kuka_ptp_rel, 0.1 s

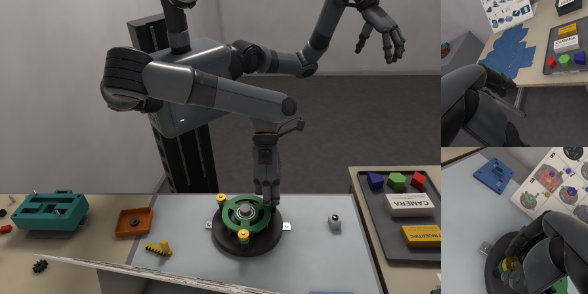R joints 118 36 -107 101 -94 82 -52, 487 -7 76, 0 2 -100, 73 -68 -1, 18, tips 16 30 123, 25 64 125, 6 65 124, -13 40 60. L joints -1 64 56 123 80 -113 11, 371 504 280, 0 0 -100, -100 0 0, 96, tips 17 13 122, 29 -106 123, 6 -107 125, -18 -107 121. Torso joints 588. Base. Camera 935 -372 663, -72 37 -58, 53 84 -12

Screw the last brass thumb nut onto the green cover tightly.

R: PTP_REL {A1 -1.44, A2 -2.49, A3 0.00, A4 -5.26, A5 4.56, A6 4.29, A7 6.27}
R: GRIP(3.3)
R: SET_thumb({thumb_x -0.3, thumb_y -1.6, thumb_z 0.5})
R: SET_middle({middle_x 0.0, middle_y 1.0, middle_z 0.2})
R: SET_ring({ring_x 0.0, ring_y 0.5, ring_z -0.9})
L: PTP_REL {A1 0.01, A2 0.05, A3 -0.14, A4 -0.03, A5 -0.04, A6 0.08, A7 0.03}
